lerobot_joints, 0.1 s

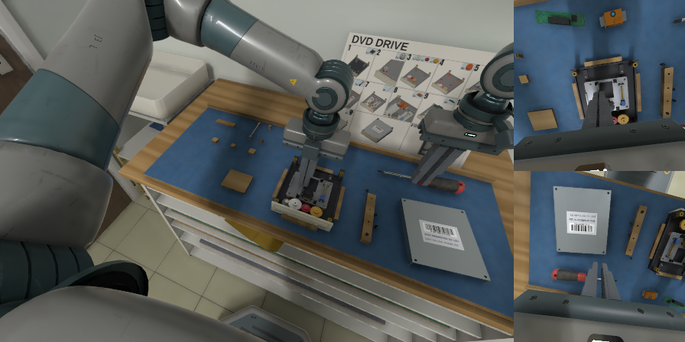R joints 111 39 -112 108 -77 77 62, 576 -197 94, 0 0 -100, -6 100 0, 9. L joints 107 23 -110 116 -82 71 89, 502 56 48, 0 0 -100, -2 -100 0, 2. Torso joints 590. Camera 127 29 511, 59 25 -77, 39 -92 0
{"right_j1.pos": 111.2, "right_j2.pos": 38.5, "right_j3.pos": -111.8, "right_j4.pos": 108.5, "right_j5.pos": -76.9, "right_j6.pos": 77.3, "right_j7.pos": 61.8, "right_grip.pos": 7, "left_j1.pos": 107.0, "left_j2.pos": 22.6, "left_j3.pos": -110.3, "left_j4.pos": 116.5, "left_j5.pos": -81.8, "left_j6.pos": 71.2, "left_j7.pos": 88.8, "left_grip.pos": 1, "t1.pos": 590.0}

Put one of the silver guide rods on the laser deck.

{"right_j1.pos": 111.2, "right_j2.pos": 38.5, "right_j3.pos": -111.8, "right_j4.pos": 108.5, "right_j5.pos": -76.9, "right_j6.pos": 77.3, "right_j7.pos": 61.8, "right_grip.pos": 8, "left_j1.pos": 106.7, "left_j2.pos": 22.6, "left_j3.pos": -110.5, "left_j4.pos": 116.4, "left_j5.pos": -82.1, "left_j6.pos": 71.1, "left_j7.pos": 88.7, "left_grip.pos": 0, "t1.pos": 590.0}
